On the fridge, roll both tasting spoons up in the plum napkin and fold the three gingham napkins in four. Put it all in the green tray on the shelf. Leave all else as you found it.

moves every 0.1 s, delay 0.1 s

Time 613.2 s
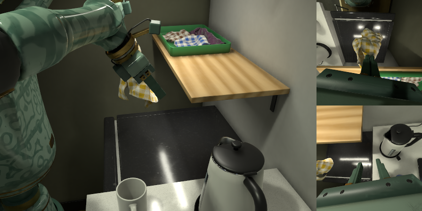C529 R499576397551583521538500408039e450525316 L470566481518598504488498599002e407511527

L500500500492461498500e500500500
L500500500493461498500e500500500
L500499500493462498500e500499499
L499499500494469498500e500500500
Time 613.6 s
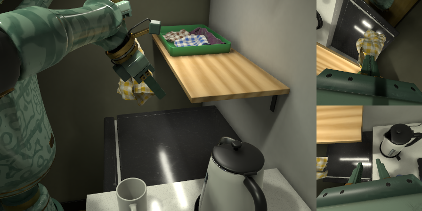C529 R499576397551583521538500408039e450526316 L470566481518598504437508577002e407510527

L499499500496478498500e501502502
L499500500498489499500
hold
hold
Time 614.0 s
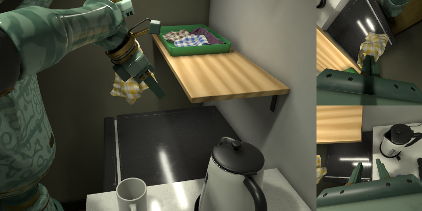C529 R499576397551583521538500408039e450525316 L470566481518598504423512562002e407511527

L500500500500500500500
hold
hold
hold
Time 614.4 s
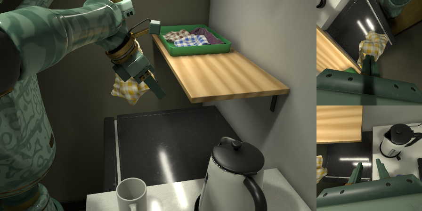C529 R499576397551583521538500408039e450525316 L470566481518598504423512562002e407511527

hold
hold
L499499500
hold
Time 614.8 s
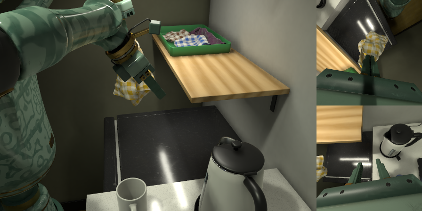C529 R499576397551583521538500408039e450525316 L470566481518598504423512562002e407511527

hold
hold
hold
hold
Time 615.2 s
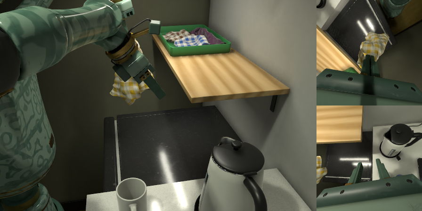C529 R499576397551583521538500408039e450525316 L470566481518598504423512562002e407511527

hold
hold
hold
hold
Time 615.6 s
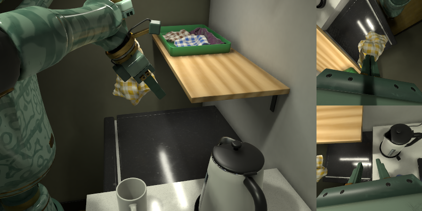C529 R499576397551583521538500408039e450525316 L470566481518598504423512562002e407511527

hold
hold
hold
hold
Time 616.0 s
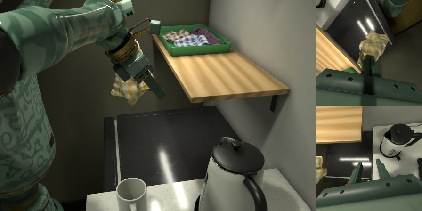C529 R499576397551583521538500408039e450525316 L470566481518598504423512562002e407511527

hold
hold
hold
hold
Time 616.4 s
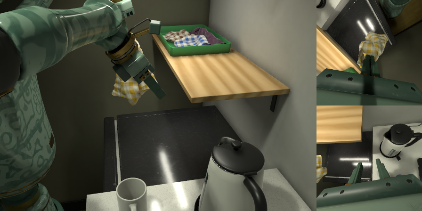C529 R499576397551583521538500408039e450525316 L470566481518598504423512562002e407511527

hold
hold
hold
hold
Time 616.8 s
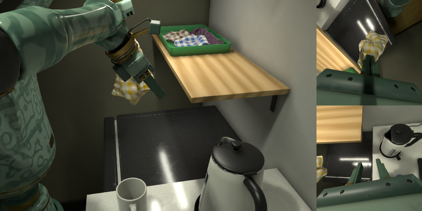C529 R499576397551583521538500408039e450525316 L470566481518598504423512562002e407511527

hold
hold
hold
hold
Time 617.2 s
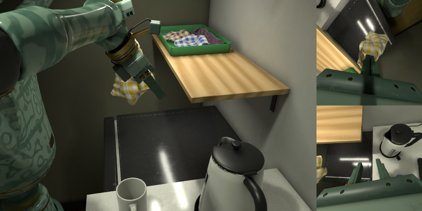C529 R499576397551583521538500408039e450525316 L470566481518598504423512562002e407511527

hold
hold
hold
hold
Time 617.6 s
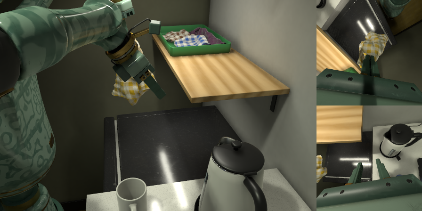C529 R499576397551583521538500408039e450525316 L470566481518598504423512562002e407511527

hold
hold
hold
hold
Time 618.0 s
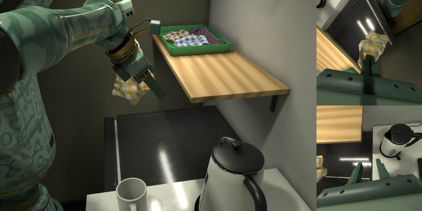C529 R499576397551583521538500408039e450525316 L470566481518598504423512562002e407511527

hold
hold
hold
hold
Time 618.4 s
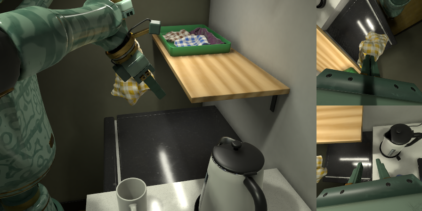C529 R499576397551583521538500408039e450525316 L470566481518598504423512562002e407511527

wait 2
L500500499497497500500
L501500498494494500500
L503499497490492500500
L504499496487490500500
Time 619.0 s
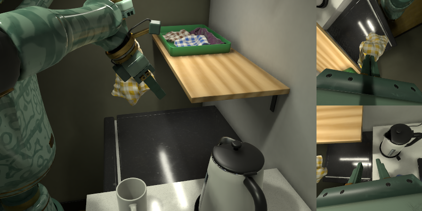C529 R499576397551583521538500408039e450525316 L471566480518598500419515557002e407512529

L504500496486489500500
L504500496487489500500
L503499495487490501500
L503499494486490501500
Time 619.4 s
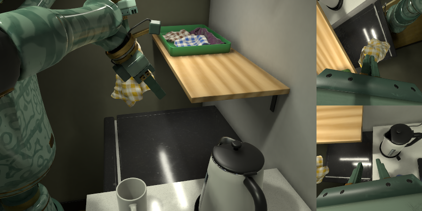C529 R499576397551583521538500408039e450525316 L472566478519597484412524540002e406515532

L504500494486490501500
L504500494487490501500
L504499494487490501500
L504499493487490501500
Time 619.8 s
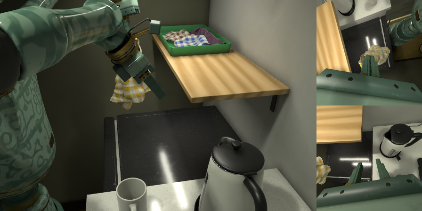C529 R499576397551583521538500408039e450525316 L474566476520593468406528522002e405519536

L504500493487491501500
L504500494487491501500
L504499494487492501500
L505499493486492501500
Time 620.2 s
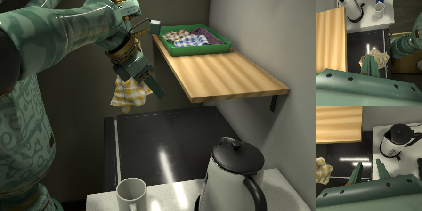C529 R499576397551583521538500408039e450525316 L476566473523586455404528504002e404523539

L505499492486491502500
L505499492486491502500
L504499492486492502500
L504500491486492502500
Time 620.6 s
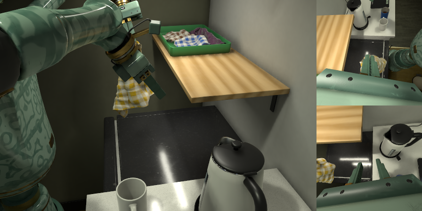C529 R499576397551583521538500408039e450525316 L478566470527576442404524487002e403528543

L505500491486491502500
L505500491486491502500
L505499491486492503500
L505499491485492503500
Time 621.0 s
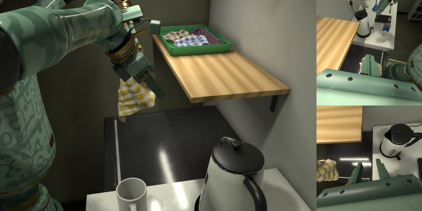C529 R499576397551583521538500408039e450525316 L480566466533565431406516470002e403532545

L505499490486492502500
L504500492488494502500
L503500494491495501500
L501500496494497501500
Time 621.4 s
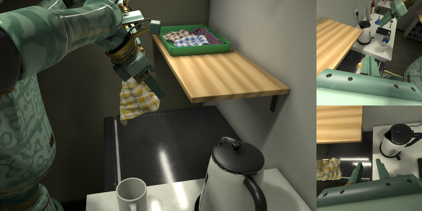C529 R499576397551583521538500408039e450525316 L482566463538553424409506459002e403536547

L500500498497498501500
L500499499
hold
hold
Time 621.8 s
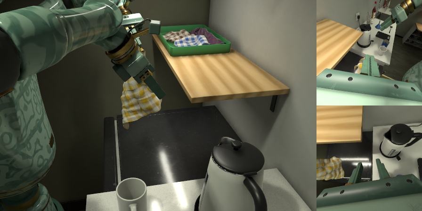C529 R499576397551583521538500408039e450525316 L483566462539550423410503456002e403537547

hold
hold
hold
hold
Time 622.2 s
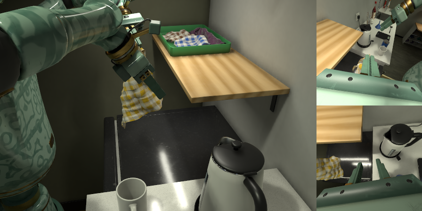C529 R499576397551583521538500408039e450525316 L483566462539550423410503457002e403537547

hold
hold
hold
hold
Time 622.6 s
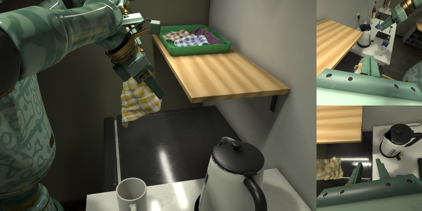C529 R499576397551583521538500408039e450525316 L483566462539550423410503457002e403537547

hold
hold
hold
hold
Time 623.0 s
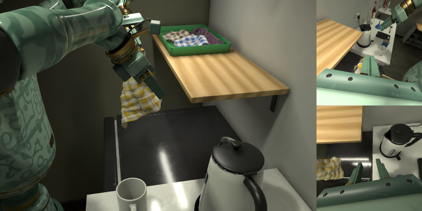C529 R499576397551583521538500408039e450525316 L483566462539550423410503457002e403537547

hold
hold
hold
hold
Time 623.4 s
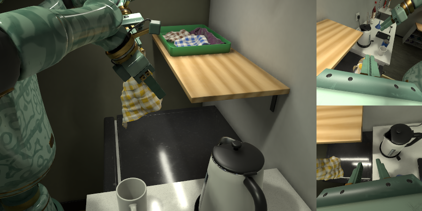C529 R499576397551583521538500408039e450525316 L483566462539550423410503457002e403537547

hold
hold
hold
hold
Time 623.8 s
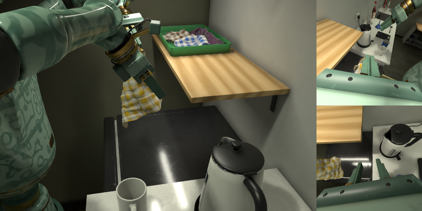C529 R499576397551583521538500408039e450525316 L483566462539550423410503457002e403537547

hold
R499501500500499500500 L499500501504502499500
R498502501500497499500 L499500503508504499500
R497504502500494499500 L498499506512507499500e503487493
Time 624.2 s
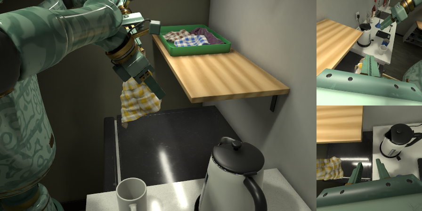C529 R498576398551583522540500408039e450526315 L483566462538554424409507459002e404535546

R496504502501492499500 L498499507515508498500
R496505502501492499500 L498499507516509497500
R496505503501492498500 L498499507516509497500
R496506503500491498500 L498499507515510498500
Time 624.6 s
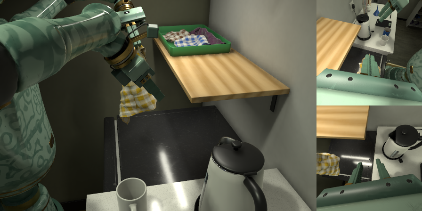C529 R497578399550582529550500413039e450529313 L482566465531568433405517474002e405530542

R496505503501491498497 L498499507515510498500
R496506503501492499500 L499499507514511497500
R495506503501492499500 L499498506514510497500
R495506504501492499500 L499499506513510497500
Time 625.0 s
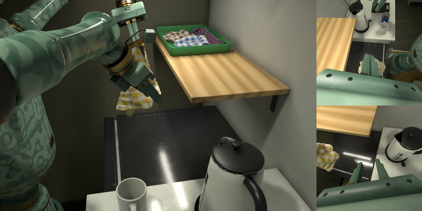C529 R495581400548580536560500420036e450532310 L482566468524579444403525493002e408526539

R495506504502492498500 L498499506512510497500
R495507504502492498500 L498500506512511497500
R495507504502492498500 L499500505511511497500
R495507504502492499500 L499499504511512497500
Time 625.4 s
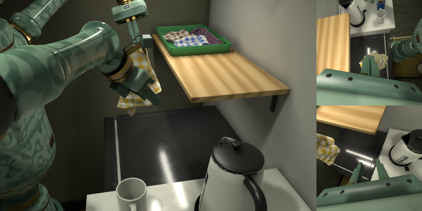C529 R493584402545578543569500428036e450536308 L481566471520587455405529512002e410523536

R495507504502492498500 L499499505511513497500
R495507504502492498500 L499499505510514497500
R494508504502492498497e498505496 L499500504510514497500
R494508505502491498497 L500500504510515496500
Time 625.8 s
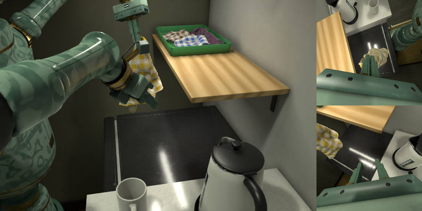C529 R491587404541576551577500437033e449539306 L481565473517592464411530535002e413522533

R494507505503492498500 L500499504510515496500
R494508505503492498500 L499499504509516497500e504496494
R494508505503492498500 L499499504509516497500
R494508505503491498500 L500500504509516497500
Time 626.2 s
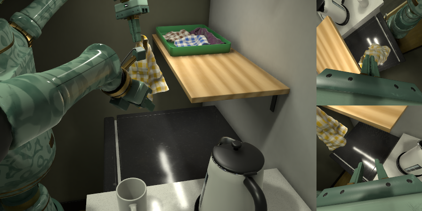C529 R489590406537572558584500446033e449542304 L481565475514595473424528558002e414520530

R494508505503492498500 L500500504508516496500
R494508506503492498500 L500500503508516497500
R494508507503492498500 L499500503508515497500
R494508507503492499500 L499499502508515497500
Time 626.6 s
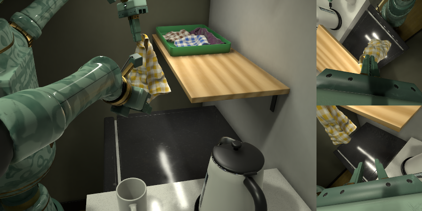C529 R487594409531569566590500457033e449546303 L481565476514597481441523577002e416520529

R494508506504493499500 L499499503507515497500
R494509507504493499500 L499500503508515498500
R494509508504492498500 L499500503508515498500
R494509509504492498500 L499500502508515498500
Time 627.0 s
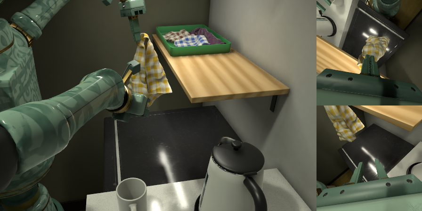C529 R484598412525564572594500467033e450549303 L481565477514598489460516590002e417521528

R493509510504492499497 L499500502508516498500
R493509511504492499500 L499500502508516497500
R493509511504492499500 L499499502508516498500
R493509511504492499500 L499499503507516498500
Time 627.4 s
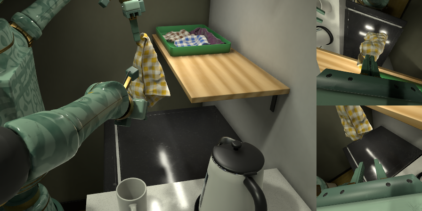C529 R482602416517559579598500478030e452552305 L481565478516599496482506598002e419521527

R493508511505493499500 L499499502507517499500
R494507511505494499500 L498500502507517499500
R494507511504494500500 L499500501507516499500
R493507512503494500500 L499499501506516500500
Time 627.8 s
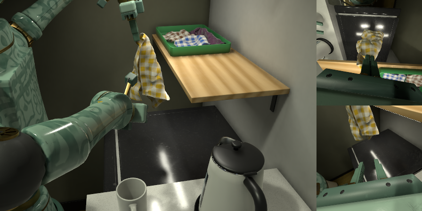C529 R479605421510554584599500488030e455555308 L481565479518598502507497600002e420522527

R494506512503495500500 L499499500505515501500
R494505513503496499500 L499500500505515501500
R494505513503496499500 L500500500505516500500
R494505513503495500500 L500500500505517501500
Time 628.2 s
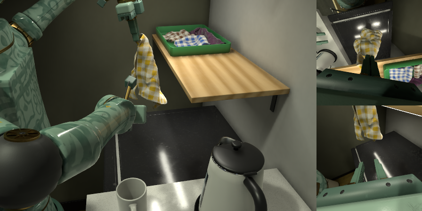C529 R477607426505550586600500495030e459558311 L481565479518598505529490595002e421523527

R494505513503495500500 L499500500505517501500
R494505514502496500500 L500499500505517501500
R494504515502497500500 L499499500504517501500
R495503514502497500500 L499500500504516502500
